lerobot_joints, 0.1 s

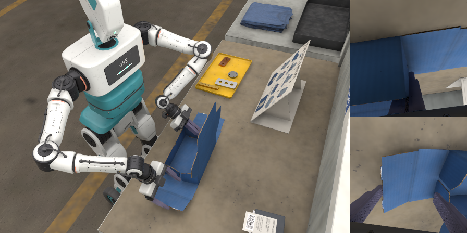R joints 81 56 -93 93 90 -54 26, 557 -239 63, 29 32 -90, -21 94 27, 111. L joints 84 16 -122 116 26 -93 129, 487 100 34, 75 18 -64, -23 97 0, 2. Torso joints 360. Base. Camera 1008 -686 1187, -45 52 -73, 80 60 -7
{"right_j1.pos": 80.7, "right_j2.pos": 55.9, "right_j3.pos": -93.1, "right_j4.pos": 92.9, "right_j5.pos": 89.6, "right_j6.pos": -54.3, "right_j7.pos": 26.0, "right_grip.pos": 87, "left_j1.pos": 83.7, "left_j2.pos": 16.4, "left_j3.pos": -121.8, "left_j4.pos": 115.5, "left_j5.pos": 26.0, "left_j6.pos": -93.1, "left_j7.pos": 129.0, "left_grip.pos": 2, "t1.pos": 360.3, "forward.pos": 0.0, "left.pos": 0.0, "turn_left.pos": 0.0}

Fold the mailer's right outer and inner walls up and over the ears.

{"right_j1.pos": 80.9, "right_j2.pos": 56.0, "right_j3.pos": -92.5, "right_j4.pos": 92.6, "right_j5.pos": 91.1, "right_j6.pos": -55.0, "right_j7.pos": 25.3, "right_grip.pos": 87, "left_j1.pos": 83.7, "left_j2.pos": 16.2, "left_j3.pos": -121.5, "left_j4.pos": 115.1, "left_j5.pos": 26.6, "left_j6.pos": -92.8, "left_j7.pos": 128.7, "left_grip.pos": 0, "t1.pos": 360.1, "forward.pos": 0.0, "left.pos": -0.1, "turn_left.pos": 0.0}
